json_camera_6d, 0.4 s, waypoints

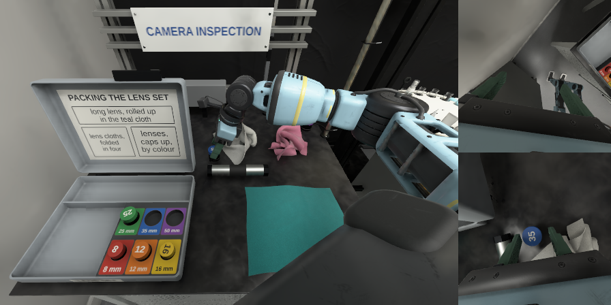R -46 -15 612, -38 65 66, 2 -71 71, 55. L -545 187 69, 0 71 71, 87 -35 35, 110. Base. Head -30 45. Camera 464, 0 -71 -71
{"right": {"position": [-0.046, -0.015, 0.612], "rotation": [-0.925, -0.284, -0.252, 0.024, -0.707, 0.707], "gripper": 0.055}, "left": {"position": [-0.545, 0.187, 0.069], "rotation": [-0.499, -0.613, 0.612, 0.867, -0.353, 0.353], "gripper": 0.110}, "base": [0.000, 0.000, 0.000], "head": [-0.521, 0.786]}

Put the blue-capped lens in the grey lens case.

{"right": {"position": [-0.046, -0.015, 0.612], "rotation": [-0.925, -0.284, -0.252, 0.024, -0.707, 0.707], "gripper": 0.043}, "left": {"position": [-0.545, 0.187, 0.069], "rotation": [-0.499, -0.613, 0.612, 0.867, -0.353, 0.353], "gripper": 0.110}, "base": [0.000, 0.000, 0.000], "head": [-0.520, 0.786]}
